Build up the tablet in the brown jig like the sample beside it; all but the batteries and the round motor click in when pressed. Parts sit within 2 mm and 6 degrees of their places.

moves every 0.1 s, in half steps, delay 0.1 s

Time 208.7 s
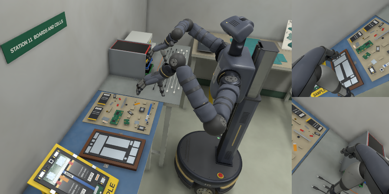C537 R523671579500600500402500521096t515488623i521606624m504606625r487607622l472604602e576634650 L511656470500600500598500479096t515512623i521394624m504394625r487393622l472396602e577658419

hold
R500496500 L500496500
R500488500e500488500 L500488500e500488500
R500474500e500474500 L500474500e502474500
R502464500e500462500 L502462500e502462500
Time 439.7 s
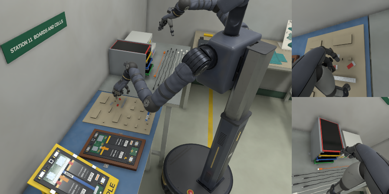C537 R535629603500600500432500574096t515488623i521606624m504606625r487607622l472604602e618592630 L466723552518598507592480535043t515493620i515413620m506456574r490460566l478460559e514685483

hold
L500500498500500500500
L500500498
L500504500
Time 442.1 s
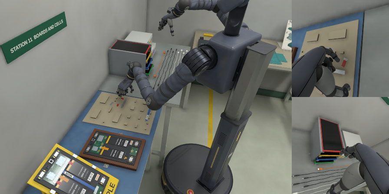C537 R535629603500600500432500574096t515488623i521606624m504606625r487607622l472604602e618592630 L472725557518598508589480540043t515493620i515414620m506456574r490460566l478460559e517687489

hold
hold
L500488500t501495493i501508487
L500478500500498500500t501488487i501512488
L496484499500492502500t501489488i501510490
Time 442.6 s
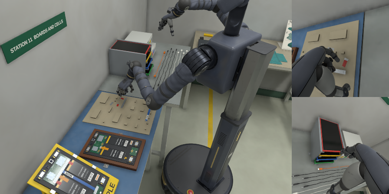C537 R535629603500600500432500574096t515488623i521606624m504606625r487607622l472604602e618592630 L472724557518598508590480540040t515491618i515417617m506456574r490460566l478460559e517687489

L492500500501484506500t501491493i501509497
L489510498500476510500t501495498i501506499
L487514499501468512500i501505500
L485516499499466515500i500503500
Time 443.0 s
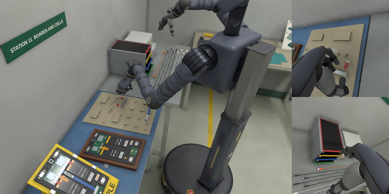C537 R535629603500600500432500574096t515488623i521606624m504606625r487607622l472604602e618592630 L471722557515598510586482547022t516479606i517429607m506456574r490460566l478460559e518687491

L485516499499466515500t500499500
L487516499497466513500t500497500
L485516499497466513500t500500499
L485516499497466513500t500498499i500503499m500500498r500500498l501500499
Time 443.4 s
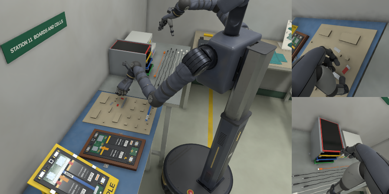C537 R535629603500600500432500574096t515488623i521606624m504606625r487607622l472604602e618592630 L467726556500599511571492570017t517476607i517433607m506456574r490460566l478460559e520687497

L485514499497466513500t501498500i500501500m500500501r501500500l501501500
L488512501496472509500t500498500i500501500m499500500r500500499l501500500
L492508500495480507500i500499501m500500501r500500501l500500501
Lt500499500
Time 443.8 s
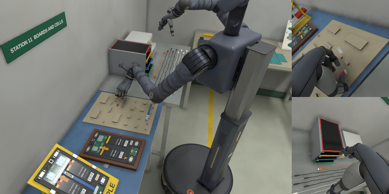C537 R535629603500600500432500574096t515488623i521606624m504606625r487607622l472604602e618592630 L463729556490599507552499585014t517474606i517434607m506457574r491460565l479461559e521685504

hold
L500500500
L500500500500500500500
L500504500
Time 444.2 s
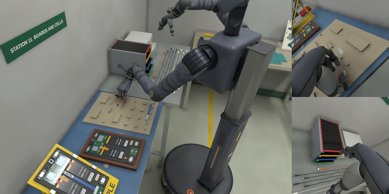C537 R535629603500600500432500574096t515488623i521606624m504606625r487607622l472604602e618592630 L463730556488599506549501587013t517473606i517433608m506456574r490460566l479461559e521685506

L498516500
L498528500
L500528500
L502522500
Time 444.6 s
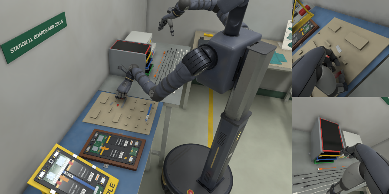C537 R535629603500600500432500574096t515488623i521606624m504606625r487607622l472604602e618592630 L462734556488599506549501587013t517473606i517433608m506456574r490460566l479461560e522685506

L502512500
Le495498497
L500502500
Lt500501501
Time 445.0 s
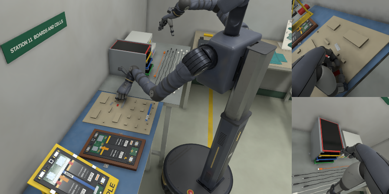C537 R535629603500600500432500574096t515488623i521606624m504606625r487607622l472604602e618592630 L463736556487599506549501587013t517473606i518433608m506456574r490460566l479461560e522685506

Lt500497501i500504500
Lt500496501i500505500
Lt500496500i500505500
Lt500496500i500505500
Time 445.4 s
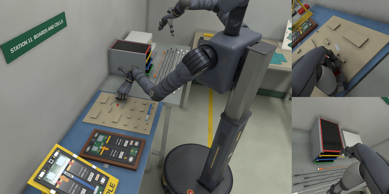C537 R535629603500600500432500574096t515488623i521606624m504606625r487607622l472604602e618592630 L463736557488599506549501587009t517471607i518437608m506456574r490460566l479461560e522685506

Li500505500
Li500505500
Lt501497500i501505500
Lt501500500i500501500
